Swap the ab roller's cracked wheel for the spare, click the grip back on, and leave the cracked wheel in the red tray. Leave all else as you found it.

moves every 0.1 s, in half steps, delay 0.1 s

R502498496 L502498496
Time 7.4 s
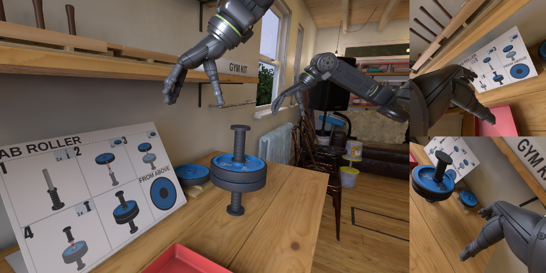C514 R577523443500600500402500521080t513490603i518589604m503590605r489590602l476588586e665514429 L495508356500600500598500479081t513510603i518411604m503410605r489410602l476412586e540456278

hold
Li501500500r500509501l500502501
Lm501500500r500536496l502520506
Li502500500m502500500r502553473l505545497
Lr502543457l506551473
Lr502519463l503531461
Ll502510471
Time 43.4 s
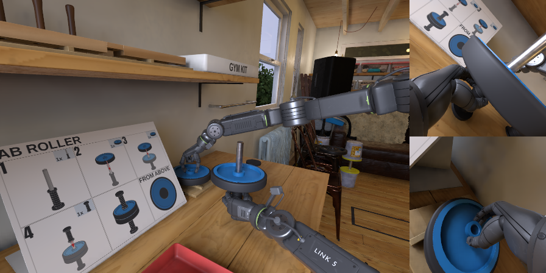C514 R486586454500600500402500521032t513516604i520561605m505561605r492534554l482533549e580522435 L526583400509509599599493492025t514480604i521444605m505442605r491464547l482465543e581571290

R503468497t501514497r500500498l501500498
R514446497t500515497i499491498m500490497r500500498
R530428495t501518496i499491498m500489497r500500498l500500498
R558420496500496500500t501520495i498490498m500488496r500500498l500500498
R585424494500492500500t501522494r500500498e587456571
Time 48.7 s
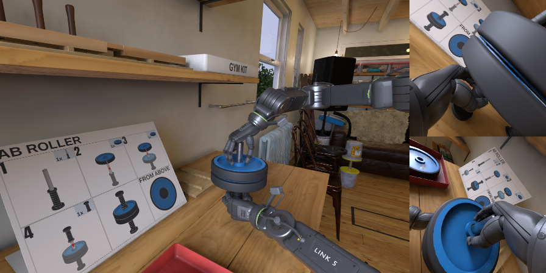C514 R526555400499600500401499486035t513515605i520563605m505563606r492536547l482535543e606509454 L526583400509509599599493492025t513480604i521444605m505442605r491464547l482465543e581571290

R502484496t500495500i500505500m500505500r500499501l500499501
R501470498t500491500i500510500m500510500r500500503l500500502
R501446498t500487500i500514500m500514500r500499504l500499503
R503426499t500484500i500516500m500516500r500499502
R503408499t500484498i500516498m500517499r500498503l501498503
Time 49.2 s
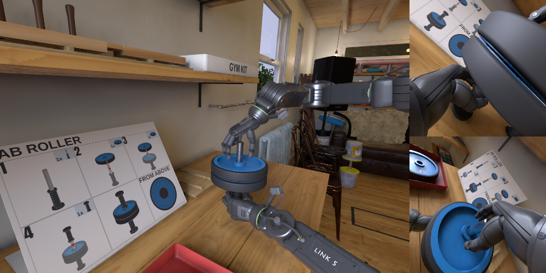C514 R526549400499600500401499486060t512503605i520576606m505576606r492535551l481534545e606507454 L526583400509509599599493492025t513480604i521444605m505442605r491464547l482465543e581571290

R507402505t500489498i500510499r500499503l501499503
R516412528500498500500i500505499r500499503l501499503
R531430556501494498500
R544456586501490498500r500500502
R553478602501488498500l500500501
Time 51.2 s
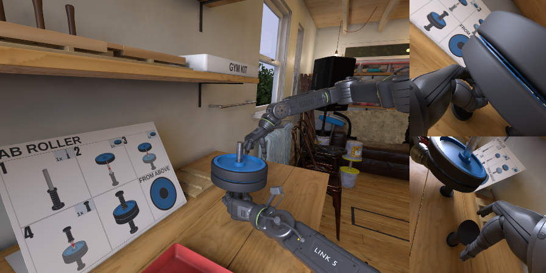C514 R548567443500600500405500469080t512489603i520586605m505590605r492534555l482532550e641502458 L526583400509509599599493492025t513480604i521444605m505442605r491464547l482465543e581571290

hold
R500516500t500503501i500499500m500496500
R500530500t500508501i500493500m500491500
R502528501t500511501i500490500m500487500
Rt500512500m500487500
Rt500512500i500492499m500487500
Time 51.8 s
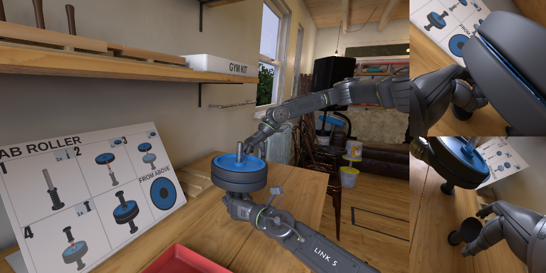C514 R548571444500600500405500469070t513497605i520578606m505581605r492534555l482532550e640503458 L526583400509509599599493492025t513480604i521444605m505442605r491464547l482465543e581571290

R502500496t500512500i500490499m500488500
Rt500513500i500489500m500489500
Rt500510500i500498500m500497500
Rt502528496i499491500m500490498r500500498l500500498
R501498498t504543488i498483498m499482495
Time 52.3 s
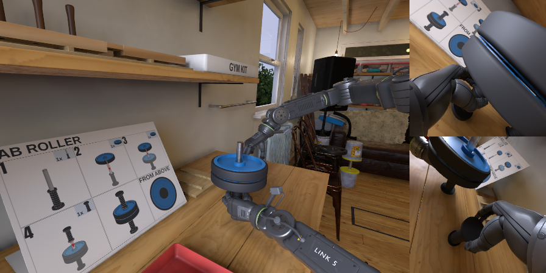C514 R548571444500600500405500469052t512505604i520570605m505570606r492534555l482532550e640503458 L526583400509509599599493492025t513480604i521444605m505442605r491464547l482465543e581571290

R501486498t505546484i498478496m499478493r500500497l501500498
R501472498t504545484i498476495m499476492l501501498
R501448498r500500498
R501426498r500500498l500500498
R501402498t504545484i498477496r500500498l500500498
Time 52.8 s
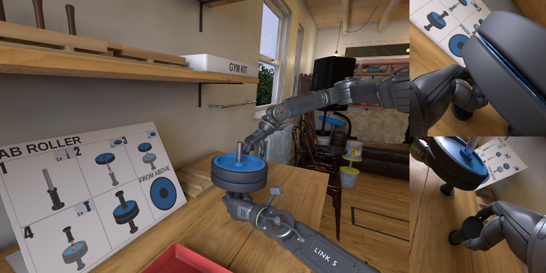C514 R548567444500600500405500469050t513508605i520571605m504571605r492534552l483533547e641502458 L526583400509509599599493492025t513480604i521444605m505442605r491464547l482465543e581571290

R499388497
R498380495m501477493r500500498l500500498
R497378492
R494378482
R489380474t503545484r500501499l500501499
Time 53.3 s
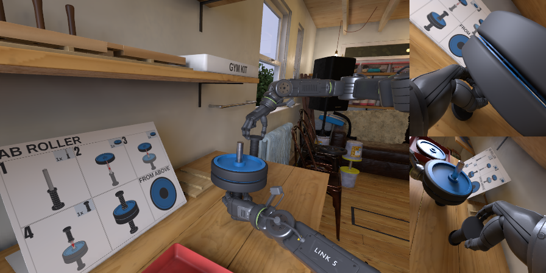C514 R548543443500600500405500470050t513508605i520571605m505570605r492534549l482533544e643499457 L526583400509509599599493492025t513480604i521444605m505442605r491464547l482465543e581571290

R482386460
R475394446500502500500
R468406432500508500500e431488504 Le502500501
R462420419500512500500r500501499l500501499
R456434408500514500500
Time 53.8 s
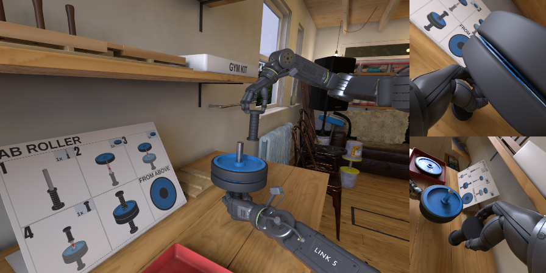C514 R543519434500600500404500471050t512508605i520570605m505571605r492534548l482534543e634499458 L526583400509509599599493492025t513480604i521444605m505442605r491464547l482465543e581571290

R451452399500514500500
R449470394499514502500e409468484
R449484392499512502500e418454479
R456492404499512502500e432446476
R462498419499510502500e444448474
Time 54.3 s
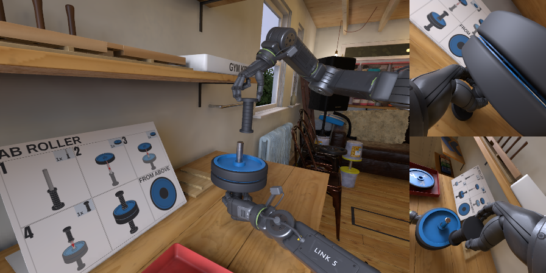C514 R532509413500600500402500482050t512508605i520570605m505571605r492535547l482535543e614492456 L526583400509509599599493492025t513480604i521444605m505442605r491464547l482465543e581571290

R474506444e463462480
R483508463e476476486
R493506480
R499502491500500500500
Lt500468487i497519493m500515494
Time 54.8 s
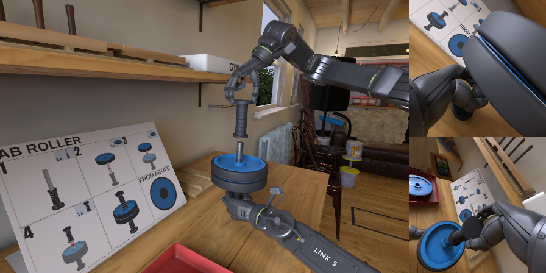C514 R526510400500600500401500486050t512508605i520570605m505571605r492535547l482535543e605484452 L526583400509509599599493492025t513480604i521444605m505442605r491464547l482465543e581571290

hold
hold
R503508497
R503514497498502499500
R503518497
R503518499
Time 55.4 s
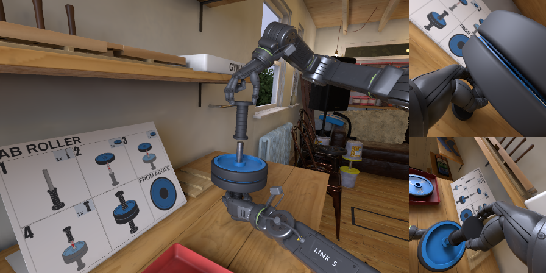C514 R527511400500600500401500486050t512508605i520570605m505571605r492535547l482535543e605485452 L526583400509509599599492492025t513480604i521444605m507442605r491464547l482465543e581571290

R501518498
R502520496
R502530496
R503542499t505545484r499501499
R503552499
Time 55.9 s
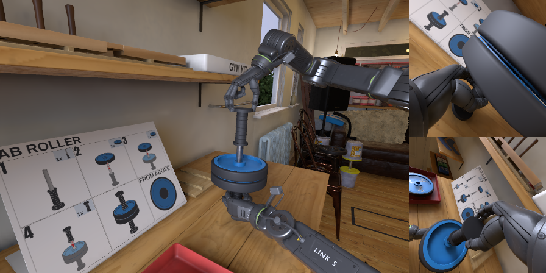C514 R527516400500600499401500487050t512508605i520570605m505571605r492535547l482535543e606487452 L526583400509509599599492492025t513480604i521444605m507442605r491464547l482465543e581571290

R503556499
R502546496
R502534496
R502522496
R501520498 Lt501468487i496519493m498514495
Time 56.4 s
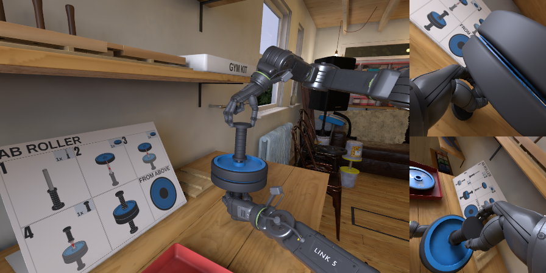C514 R527527400500600499401500487050t512508605i520570605m505571605r491536547l482535542e606491453 L526583400509509599599492492025t513480604i521444605m507442605r491464547l482465543e581571290

R501518498
R501520498
R501520498
hold
R501510498
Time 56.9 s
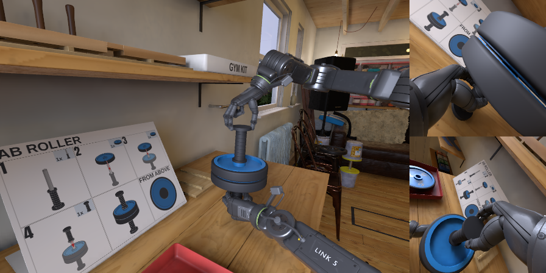C514 R527529400499600499401499487050t512508604i520570605m505570605r491536547l482535542e606492454 L526583400508509599599493492025t513480604i520444605m506442605r491464547l482465543e581571290

R501502498
R501494498
R503490499
R503490497
hold
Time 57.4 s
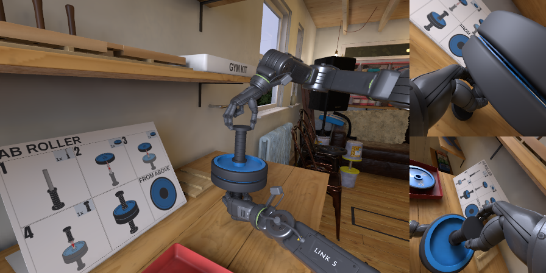C514 R527529400500600499401500487050t513508605i520570605m505570605r491536547l482535542e606492454 L526583400509509599599493492025t513480604i520444605m506442605r491464547l482465543e581571290

hold
R501496498t503536491i499483498m500483496 L502500496t501475492i498514495m499511496
R499500497t501513499i500494500m500494499 Lt500491498i499505499m500504499
Rt500499500i500501500m500501500 L501500498t500501500i500499500m500499500
Rt500499500i499501500m500501500 Lt500501500i500499500m500499500
Rt500499500i499502500m500502500 Lt500501500i500498500m500498500
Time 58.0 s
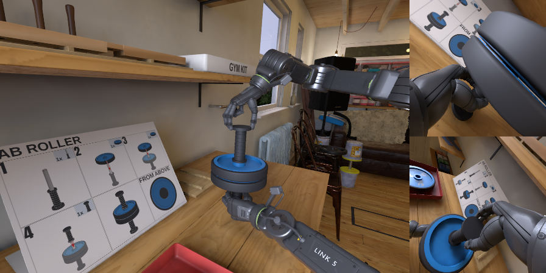C514 R526529400500600499401500487052t513506605i520571605m505571605r491536547l482535542e606492454 L526583400508510599599493492027t513482604i520443606m506441605r491464547l482465543e581571290

R502498496t500499500i500502500m500502500 L502498496t500502500i500498500m500498500
R502486496t500496499i500505500m500505500r500499501l500500501 L502498486t500505500i500495500m500495500r500501501l500501501
R503470497t500491499i500510500m500510500l501498502e501484498 L501498472t499509500i500490500m500490500r500501504l500500502
R507444499t500488500i500511500m500514500r500500504l500499503 L498498452t499512500i499486500m499486500r500501503l500501503
R518426499t500488499i500508500m500512500r500499503l500499505 L495496433t500514500i499483500m499484500r500501506l501502505
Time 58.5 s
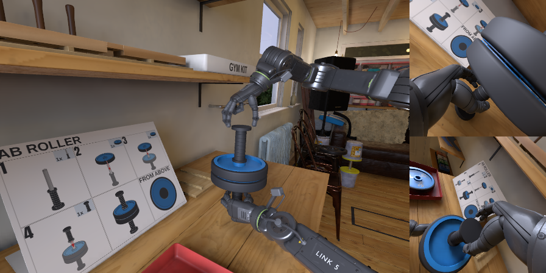C514 R526526400500600499401500487069t512498604i520580606m505580605r491535548l482534544e606491453 L526583397508510599599492492044t513489604i521434606m506433606r491465549l481465544e581571288

R547420502i500506499r500499506 L494496411t500516500i500483500m499483500
R575428507i500504499 L494496396t500515498i500488499m500486499r500501504l500500502
R591446510r500499504 L494496389t500509498i500491498r500500502l500500501
R589464509r500500502l501500501 L496496390502502501500l500500501
R571480506t500501500 L493496402t500501500
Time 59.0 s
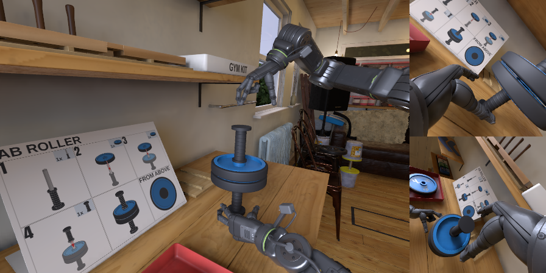C514 R539511402499600499401499487080t512489603i520589604m505590605r491534555l481533548e614487455 L524582377508510599599492493081t513510603i520414605m506411605r491466555l482467549e580571269

R549490503 L494498415t501501500
R525494502l500500501 L494498437t500501500l501500501
L498498458
L498498478
R503500499l500499501 L500498489
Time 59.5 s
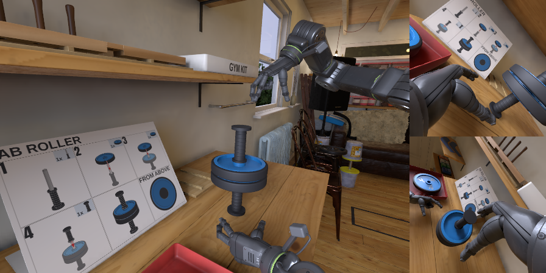C514 R547509403500600499401500487080t512490603i520589604m505590605r491534555l482533550e622489457 L523582361509510599599493492081t513511603i520412605m506411605r491466555l482467550e581568254

hold
hold
hold
hold
hold
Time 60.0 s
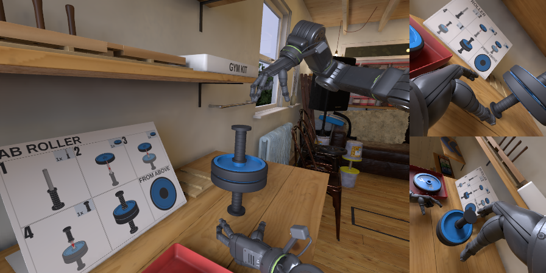C514 R547509403500600499401500487080t512490603i520589604m505590605r491534555l482532551e622489457 L523582361509509599599493492081t513511603i520412605m506411605r491466556l482467550e581568253

hold
hold
hold
hold
hold
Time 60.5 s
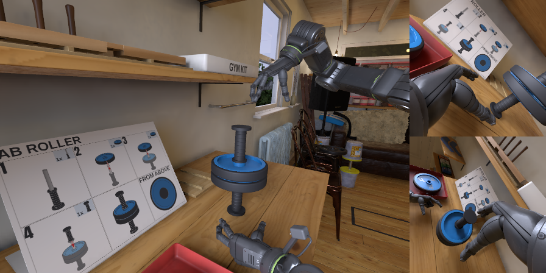C514 R547509403500600499401500487080t512490603i520589604m505590605r491534555l482532551e622489457 L523582361509509599599493492081t513511603i520412605m506411605r491466556l482467550e582568253

done
